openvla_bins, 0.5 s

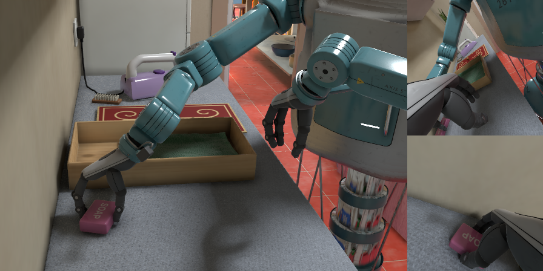R -208 156 962, -7 99 15, -99 -9 13, 51, tips 15 12 124, 21 78 125, 4 78 125. L 160 18 932, -3 92 40, 50 36 -79, 37, tips 16 -21 124, 21 -72 125, 4 -72 125. Base. Camera 1404, 4 -92 -40

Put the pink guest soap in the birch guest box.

128 63 115 128 124 127 95 128 128 128 128 128 128 128 128 128 128 128 128 128 128 128 97 128 128 128 128 128 128 128 128 128 128 128 128
